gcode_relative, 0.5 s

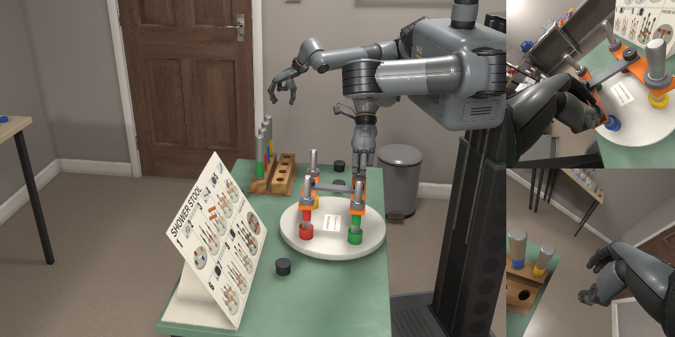R 430 -522 234, 0 -1 -100, 86 -51 0, 49, tips 17 14 124, 26 79 124, 6 80 125, -13 41 67. L 296 -38 173, 0 0 -100, -28 -96 0, 22, tips 18 -29 123, 25 -67 124, 6 -69 124, -13 -40 63. Base. Camera 800 1314 916, -12 -88 -46, -99 15 -3

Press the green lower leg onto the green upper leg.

T1 G91 G1 X0.0 Y0.0 Z0.0 A0.0 B0.0 C0.0 S48.8
T2 G91 G1 X0.1 Y0.6 Z0.0 A0.0 B0.0 C13.4 S44.7
T2 M100 (thumb) -1.0 13.3 1.5
T2 M100 (index) 1.1 -6.8 1.0
T2 M100 (middle) 0.0 -7.7 1.2
T2 M100 (ring) 0.0 0.0 3.7
